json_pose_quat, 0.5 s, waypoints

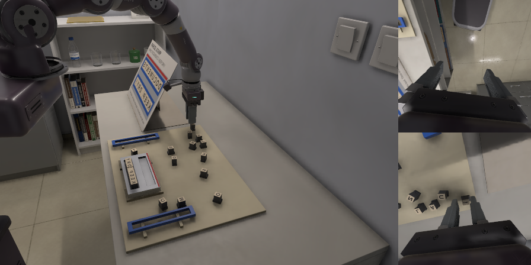R 387 -553 882, -1 1 -100, 98 19 -1, 28. L 351 -17 1031, 0 0 -100, 0 100 0, 94. Base. Camera -559 -495 1381, 86 -8 -51, -9 -100 2
{"right": {"position": [0.387, -0.553, 0.882], "rotation": [0.006, -0.637, -0.771, 0.000], "gripper": 0.028}, "left": {"position": [0.351, -0.017, 1.031], "rotation": [0.001, 0.000, -1.000, -0.001], "gripper": 0.094}, "base": [0.000, 0.000, 0.000]}

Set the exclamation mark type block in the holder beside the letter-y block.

{"right": {"position": [0.388, -0.551, 0.858], "rotation": [0.002, -0.635, -0.772, 0.002]}, "left": {"position": [0.350, -0.016, 1.031]}}
